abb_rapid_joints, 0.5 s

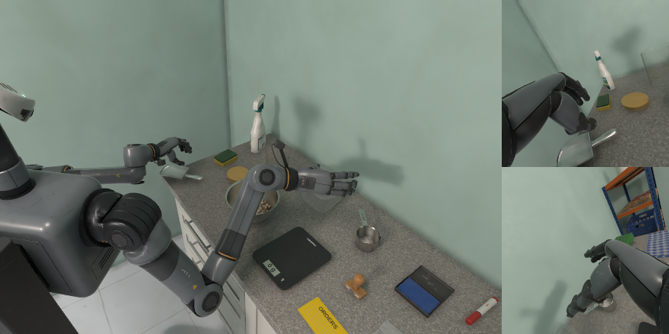R joints -2 22 35 122 -30 -70 112, 396 -667 318, 77 -54 -33, -53 -84 13, 96, tips 17 -13 122, 29 106 123, 6 107 125, -18 107 121. L joints 50 29 -67 103 -5 -56 86, 603 -120 163, 41 -35 -84, -85 19 -49, 38, tips 17 -20 124, 26 -74 124, 6 -75 124, -15 -76 121. Torso joints 746. Camera -339 -554 874, 78 14 -61, 17 -98 0
T_ROB_R: MoveAbsJ [-2.3,21.5,34.8,122.2,-30.4,-70.1,111.8], vmax, fine, tool0;
T_ROB_R: g_MoveTo 96.0;
T_ROB_R: Set_thumb [16.9,-12.7,121.9];
T_ROB_R: Set_index [29.1,106.0,123.5];
T_ROB_R: Set_middle [5.6,107.0,124.6];
T_ROB_R: Set_ring [-18.0,106.8,121.1];
T_ROB_L: MoveAbsJ [50.0,28.6,-67.1,102.5,-5.3,-56.4,85.7], vmax, fine, tool0;
T_ROB_L: g_MoveTo 38.5;
T_ROB_L: Set_thumb [17.1,-19.9,123.6];
T_ROB_L: Set_index [26.0,-74.5,124.5];
T_ROB_L: Set_middle [5.6,-75.4,124.5];
T_ROB_L: Set_ring [-15.2,-76.3,121.1];
Set_torso [745.6];

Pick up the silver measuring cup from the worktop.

T_ROB_R: MoveAbsJ [0.7,23.4,37.5,105.3,-29.8,-72.5,113.2], vmax, fine, tool0;
T_ROB_L: MoveAbsJ [49.8,27.9,-67.5,100.7,-6.1,-55.2,86.2], vmax, fine, tool0;
T_ROB_L: g_MoveTo 41.7;
T_ROB_L: Set_thumb [16.7,-17.5,123.4];
T_ROB_L: Set_index [26.0,-75.9,124.3];
T_ROB_L: Set_middle [5.6,-76.5,125.1];
T_ROB_L: Set_ring [-15.5,-76.7,121.1];
